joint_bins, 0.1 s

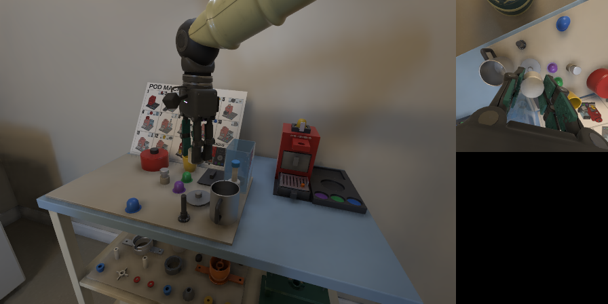R joints 124 30 55 105 -64 -68 102, 714 -73 151, 0 0 -100, 65 76 1, 37. Torso joints 548. Camera 279 -238 341, 91 18 -38, 22 -97 7

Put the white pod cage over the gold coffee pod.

128 131 129 121 129 124 111 63 128
